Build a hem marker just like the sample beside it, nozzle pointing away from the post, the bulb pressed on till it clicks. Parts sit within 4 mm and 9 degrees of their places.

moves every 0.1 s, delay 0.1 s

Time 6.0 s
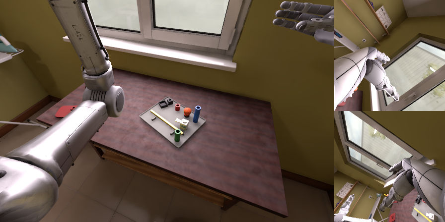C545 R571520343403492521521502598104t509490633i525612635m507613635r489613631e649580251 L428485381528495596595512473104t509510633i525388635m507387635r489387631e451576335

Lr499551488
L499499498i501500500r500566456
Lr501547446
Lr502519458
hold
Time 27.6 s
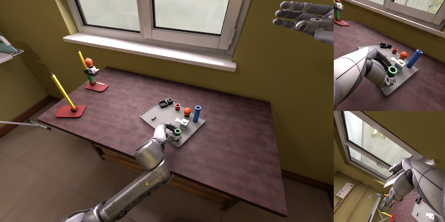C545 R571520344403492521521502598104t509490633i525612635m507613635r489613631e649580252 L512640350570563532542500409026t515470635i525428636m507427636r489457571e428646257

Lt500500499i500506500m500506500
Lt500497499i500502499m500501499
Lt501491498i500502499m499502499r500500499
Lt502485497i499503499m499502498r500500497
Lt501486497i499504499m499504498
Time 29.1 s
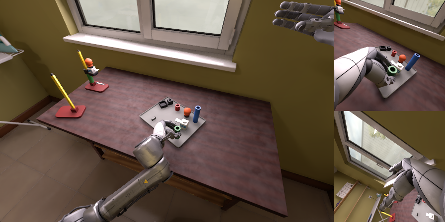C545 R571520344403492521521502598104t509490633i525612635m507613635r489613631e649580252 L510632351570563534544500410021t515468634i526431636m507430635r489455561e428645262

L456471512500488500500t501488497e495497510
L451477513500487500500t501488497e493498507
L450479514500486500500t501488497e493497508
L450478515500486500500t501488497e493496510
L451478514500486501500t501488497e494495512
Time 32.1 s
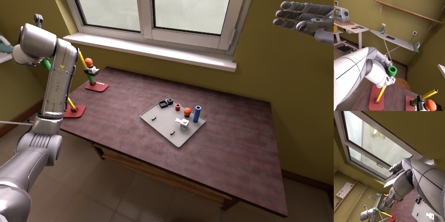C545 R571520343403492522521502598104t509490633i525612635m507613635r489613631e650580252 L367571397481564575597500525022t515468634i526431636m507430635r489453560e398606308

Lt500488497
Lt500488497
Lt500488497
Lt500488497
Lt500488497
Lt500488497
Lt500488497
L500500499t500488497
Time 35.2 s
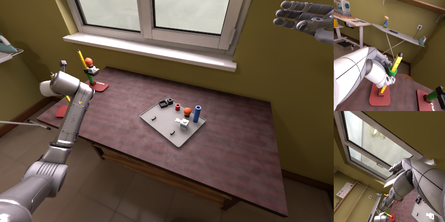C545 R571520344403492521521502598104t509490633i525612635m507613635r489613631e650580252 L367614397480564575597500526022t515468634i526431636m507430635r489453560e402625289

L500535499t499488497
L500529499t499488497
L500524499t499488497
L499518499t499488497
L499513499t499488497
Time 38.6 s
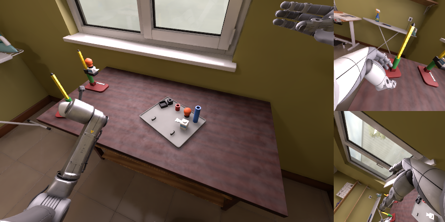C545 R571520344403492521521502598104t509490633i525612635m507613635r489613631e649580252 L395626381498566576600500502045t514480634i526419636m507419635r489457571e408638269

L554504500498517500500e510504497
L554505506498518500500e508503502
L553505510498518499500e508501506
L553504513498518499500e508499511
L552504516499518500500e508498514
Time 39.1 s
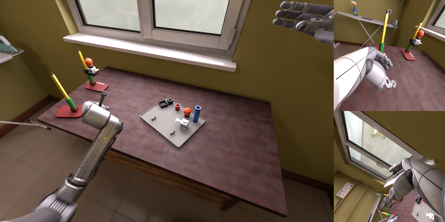C545 R571520344403492521521502598104t509490633i525612635m507613635r489613631e649580252 L424628384520568570596500472045t514480634i526419636m507419635r489457571e412639270

L551505518499518500500e507497517
L551504520498518500500e507495520
L550504521498518501500e508493522
L550504522499518501500e508492523
L550504522499519500500
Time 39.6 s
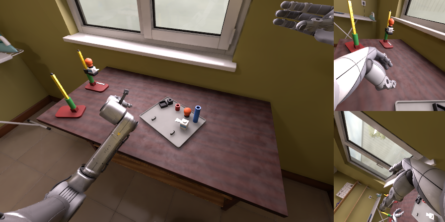C545 R571520344403492521521502598104t509490633i525612635m507613635r489613631e649580252 L454631395541571558581501442045t514480634i526419636m507419635r489457571e416636280

L550504522499519500500
L550504521499518501500
L551504521499518501500e512486528
L551504522499518501500e512484530
L549504522499517501500e513483531
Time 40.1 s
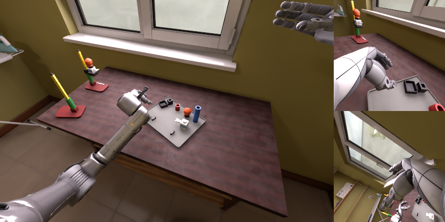C545 R571520344403492522521502598104t509490633i525612635m507613635r489613631e649580252 L478634405554573542561500421045t514480634i526419636m507419635r489457571e422631293

L546504520499516501500
L541502518499515501500
L532501514500512500500
L522500510500508500500
L511500505500504500500
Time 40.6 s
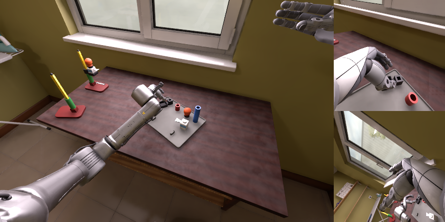C545 R571520343403492521521502598104t509490633i525612635m507613635r489613631e649580252 L497636413561574528542500409045t514480634i526419636m507419635r489457571e429623304

hold
hold
hold
hold
L503507501
L507514502
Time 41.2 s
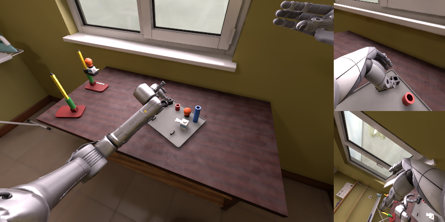C545 R571520343403492521521502598104t509490633i525612635m507613635r489613631e649580252 L499637414561574527541500409045t514480634i526419636m507419635r489457571e430623305

L509519503
L509519503
L508517503
L507514503e508498502
L504508501e504497503
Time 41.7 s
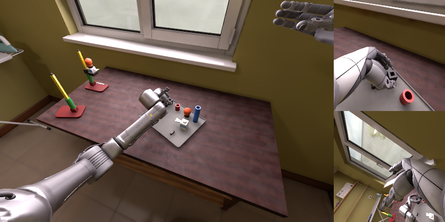C545 R571520343403492521521502598104t509490633i525612635m507613635r489613631e649580252 L504646416561574527541500409045t514480634i526419636m507419635r489457571e436624305

Le502498502
hold
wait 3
Lt501495500i500505500m500504500
Lt501494500i500506500m500505500
Lt501494500i500506500m500505500
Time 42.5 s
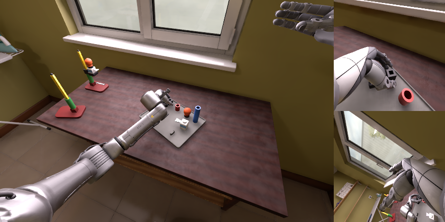C545 R571520343403492521521502598104t509490633i525612635m507613635r489613631e649580252 L504647416561574527541500409041t514478634i526421636m507420635r489457571e436624305

Lt501495500i500507500m500505500
Lt501495500i500506500m500505500
Lt501496500i500507500m500505500
Lt501495500i500507500m500505500
Lt500501500i500502500m500505500
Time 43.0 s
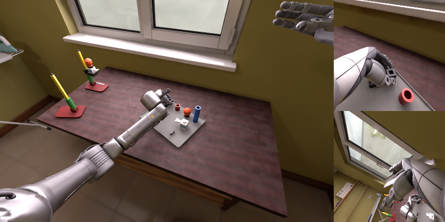C545 R571520343403492521521502598104t509490633i525612635m507613635r489613631e649580252 L504647416561574527541500409026t515471635i526430636m507428636r489457571e436624305

Lm500506500
Lt501494498i499505498m500502499
Lt501487497i499508498m499502498r500499498
Lt502484496i499508498m499503498r500500497
Lt502485497r500500497
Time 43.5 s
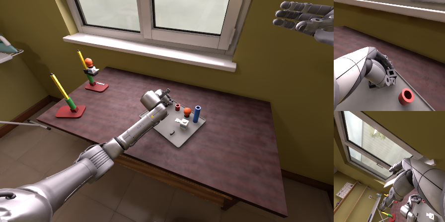C545 R571520343403492521521502598104t509490633i525612635m507613635r489613631e649580252 L504647416561574527541500409024t515471634i526432636m507430635r489456570e436624305

Lt501486497m500505498r500500497
Lt501487497r500500497
Lt501487497i498509498r500500497
hold
L499491499t501487497r500499497
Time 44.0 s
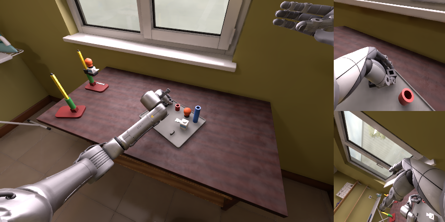C545 R571520343403492521521502598104t509490633i525612635m507613635r489613631e649580252 L504647416561574527541500409023t515471634i526432636m507430635r490456565e436624305

L499479499t501487497r500499497
L491466499500501500500t501487497
L478461497500502500500t501487497r500499498
L464461495500503500500t501487497
L455467494500504500500t501487497r499499499e458488503
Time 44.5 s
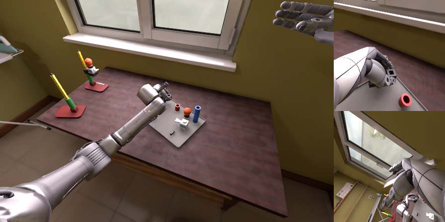C545 R571520343403492521521502598104t509490633i525612635m507613635r489613631e649580252 L499634415561574527540500408023t515471634i526432636m507431635r489455561e428621307

L451471494500505500500t501487497r499499499
L449472494500505500500t501487497m500504498
L449472493500505500500t501487497
L450472493500505500500t501487497
L450472493500505500500t501487497
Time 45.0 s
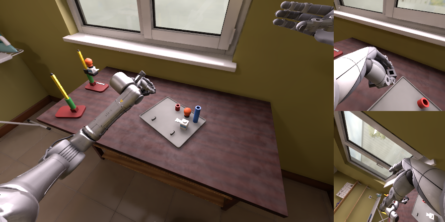C545 R571520343403492521521502598104t509490633i525612635m507613635r489613631e649580251 L475620412563574522532501405023t515471634i526432636m507430635r488454560e405614305

L449473494500504500500t501487497e458477494
L449473494499504500500t501487497
L450472494499504500500t501487497
L450472493500505500500t501487497i499509497
L451473493500505500500t501487497
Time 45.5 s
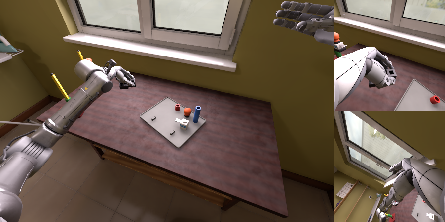C545 R571520343403492521521502598104t509490633i525612635m507613635r489613631e650580252 L450606409565574517525500403023t515471634i526432636m507430635r488454560e385602300

L450472493500504500500t501487497
L450472494500504500500t501487497m499504499
L450473494500504500500t501487497
L450473493500504500500t501487497
L450474493500505500500t501487497
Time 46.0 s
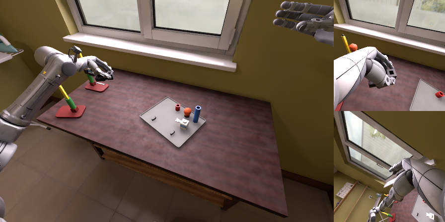C545 R571520344403492521521502598104t509490633i525612635m507613635r489613631e650580252 L424593406566574512518501402023t515471634i526432636m507430635r488454560e371589295

L450475493500505500500t501487497
L449477493500504500500t501487497
L449478493500504500500t500487497
L448480493500504500500t500487497
L447483493500505500500t500487497
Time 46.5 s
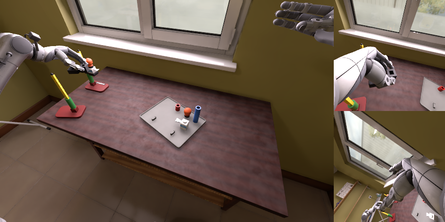C545 R571520344403492521521502598104t509490633i525612635m507613635r489613631e650580252 L399581403567574507510501400023t515471634i526432636m506431635r488454560e364577291

L446486493499505501500t500487497
L447488493500505501500t500487497
L450492493500504501500t500487497
L456499493500503500500t500487497
L469506495500502500500t500487497
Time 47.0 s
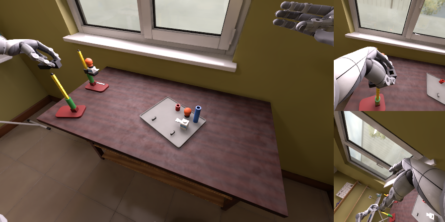C545 R571520344403492522521502598104t509490633i525612635m507613635r489613631e650580252 L372575400567574502501501400023t515471634i526432636m506431635r488454560e363567295

L485513497500501501500t500487497
L497513498t500487497
L502508499t500487497
L502501499t500487497
Lt500487497
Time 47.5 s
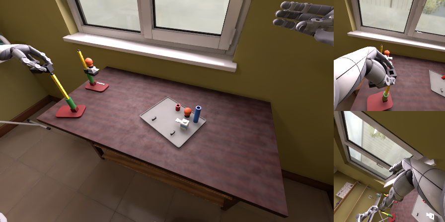C545 R571520344403492521521502598104t509490633i525612635m507613635r489613631e650580252 L366581399567574500500501400023t515471634i526432636m506431635r488454560e364568296

Lt500487497m500504499
Lt500487497
Lt500487497
L501498498t500487496
L502498498t500487497
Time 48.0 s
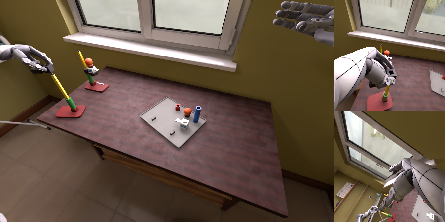C545 R571520344403492521521502598104t509490633i525612635m507613635r489613631e650580252 L366581399567574500500501400023t515471634i526432636m507431636r488454560e364568295

Lt500487497
Lt500487497
Lt500487497
Lt500487497
L500501498500498500500t500487497
L500503498500496500500t500487497
L500505498t500487497
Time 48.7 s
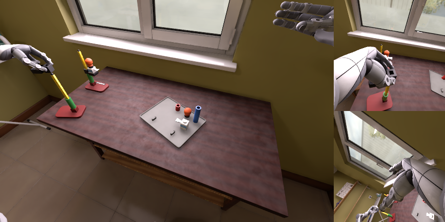C545 R571520344403492521521502598104t509490633i525612635m507613635r489613631e650580252 L366581399567574502502500400024t515471634i526432636m507431636r488454560e363569294

L501506499t500487497
L502508499t500487497
L501508499t500487497
L501507499t500487497
L500506498t500487497
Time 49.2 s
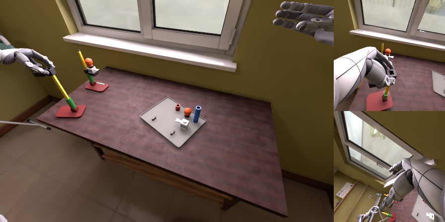C545 R571520344403492521521502598104t509490633i525612635m507613635r489613631e650580252 L366585399567574503503501400024t515471634i526432636m507431636r488454560e363571293

L501504498t500487497
L501502498t500487497
Lt500487497
Lt500487497
Lt500487497
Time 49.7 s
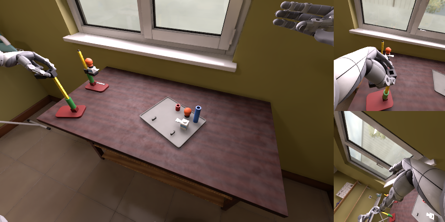C545 R571520344403492521521502598104t509490633i525612635m507613635r489613631e650580252 L366587399567574503503501400024t515471634i526432636m507431636r488454560e363572293

Lt500487497
Lt500487497
L500495499t500487497
L500491499t500487497
L501489499t499487497
L501489499t499487497
L501489499t499487497
L501490498t499487497
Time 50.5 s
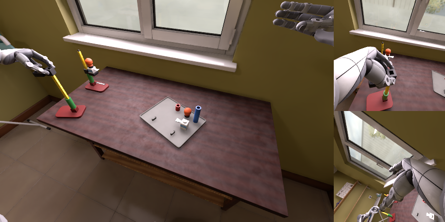C545 R571520344403492521521502598104t509490633i525612635m507613635r489613631e650580252 L366583399567574503503501400024t515471634i526432636m507431636r488454560e363570294

L501497498t499487497
L500503498t499487497
L500507499t499487497
L501507499t499487497
L501507499t499487497
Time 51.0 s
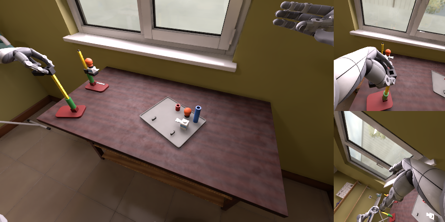C545 R571520344403492521521502598104t509490633i525612635m507613635r489613631e650580252 L366584399567574503503501400024t515471634i526432636m507431636r488454560e363571293

L501508498t499487497
L501511498t499487497
L501516498t499487497
L500524499t499487497i498509497
L500532499t499487497
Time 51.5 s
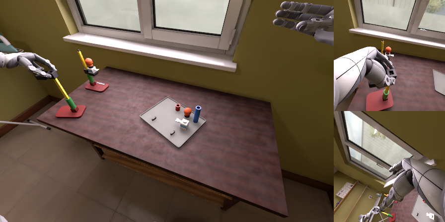C545 R571520344403492521521502598104t509490633i525612635m507613635r489613631e650580252 L366592399567574503503501400023t515471634i526432636m507431636r488454560e364575293

L501537499t499487497
L501540498t499487497
L501538499t499487497m500503498
L500535499t499487497e507512501
L500529499t499487497e506509502
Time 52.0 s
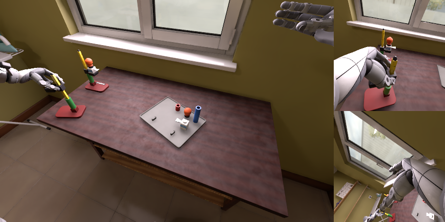C545 R571520344403492521521502598104t509490633i525612635m507613635r489613631e650580252 L366611399567574503503501400024t515471634i526432636m507431635r488454560e367583292

L501524498t499487497e505508502
L501518498t499487497m500503499
L500512499t499487497
L500506499t499487497
L501501499t499487497
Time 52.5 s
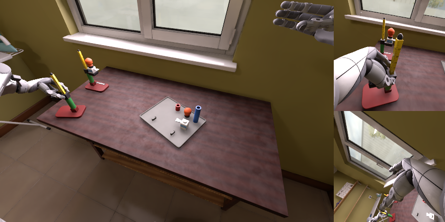C545 R571520344403492521521502598104t509490633i525612635m507613635r489613631e650580252 L366621399567574503503501400024t515471634i526432636m507431635r488454560e368586293

Lt499487497
Lt499487497
Lt499490498i499506498m500502499
Lt500497500i500502500m500501500
Lt500501500i500499500m500499500
hold
Lt500501500i500499500m500499500
Lt500501500i500499500m500499500
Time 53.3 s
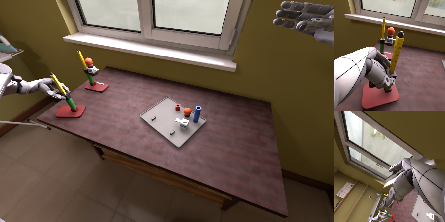C545 R571520344403492521521502598104t509490633i525612635m507613635r489613631e650580252 L366621399567574503503500400027t515473635i526431636m507430635r488454560e368586293

Lt500503500i500497500m500497500
Lt499506499i500492499m500493500r500501503
Lt499504499i500492499r501502506
Lt500501500r501503507
Lr500502507
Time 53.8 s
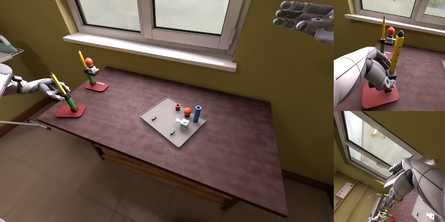C545 R571520344403492521521502598104t509490633i525612635m507613635r489613631e650580252 L366621399567574503503501400039t514478634i526422635m507423635r489456566e368586293

hold
Lr500500503
L501498499
hold
Lr500500501
L500498498
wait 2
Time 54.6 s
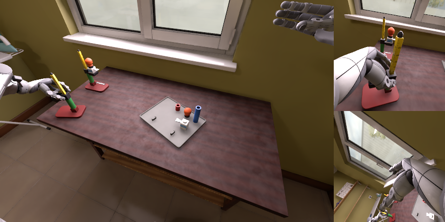C545 R571520344403492521521502598104t509490633i525612635m507613635r489613631e650580252 L366621399567574503503501400039t514477634i526422635m507422635r489457571e368586292

L495486499t500501499i500499500m500498500
L490472498t499505499i500495500m500494500
L492456498t499508500i500492500m500491500
L499448497t499508500i500492500m500492500
L509443497
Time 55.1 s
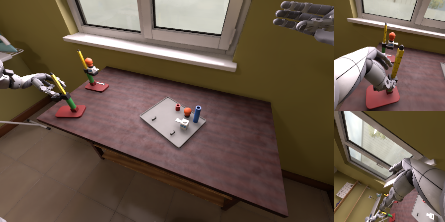C545 R571520344403492521521502598104t509490633i525612635m507613635r489613631e650580252 L363609399567574503504501400051t513482634i526416635m507415635r489457571e365579292

L518445498
L525446498500501500500
L529449498t500501500
L536454497500501500500
L542461496500501500500e497490499
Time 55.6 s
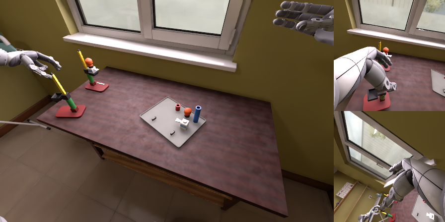C545 R571520344403492521521502598104t509490633i525612635m507613635r489613631e650580252 L374582398566575502503500400058t513486634i526412635m507412635r489457571e362572291

L549470496
L553478496500502500500
L556486496
L558491497500502500500
L558495496
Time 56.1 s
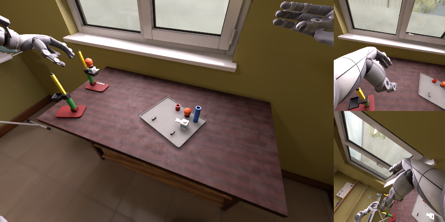C545 R571520344403492521521502598104t509490633i525612635m507613635r489613631e650580252 L400570397565576501501500400058t513486634i526412635m507412635r489457571e362572291

L558497496501502500500
L557498496
L558499496500502501500
L558499496
L558499496
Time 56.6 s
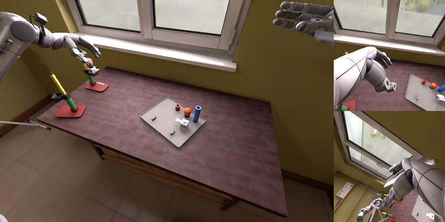C545 R571520344403492521521502598104t509490633i525612635m507613635r489613631e650580252 L429569395564577499498500400058t513486634i526412635m507412635r489457571e368575299

L558499496500501500500
L557499496500502500500
L558499496500502500500
L557499496501502500500
L557499496
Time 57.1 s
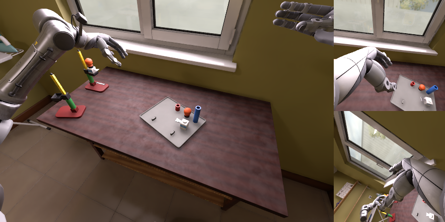C545 R571520344403492521521502598104t509490633i525612635m507613635r489613631e650580252 L459569394564577497496500400058t513486634i526412635m507412635r489457571e380578311

L557499496500501501500
L557502496500501501500
L557507496500502500500
L555514496
L551521496500501500500
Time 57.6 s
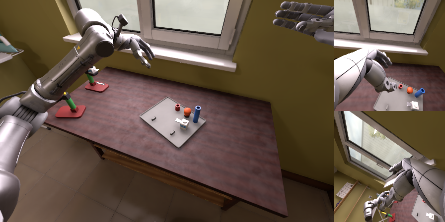C545 R571520343403492521521502598104t509490633i525612635m507613635r489613631e649580252 L488571392563578495493500400058t513486634i526412635m507412635r489457571e397581322

L546529496
L541536497501501500500
L534544497501501500500
L527549497
L521552497500500500500
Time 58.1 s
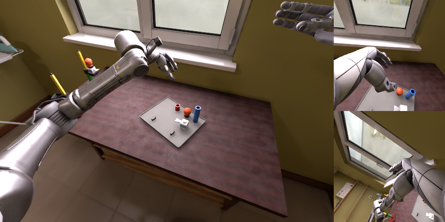C545 R571520343403492521521502598104t509490633i525612635m507613635r489613631e649580251 L510590391562579495491500400058t513486634i526412635m507412635r489457571e411594323

L517554498
L514555498500500500500e512526488
L513554498
L512550499
L510545499
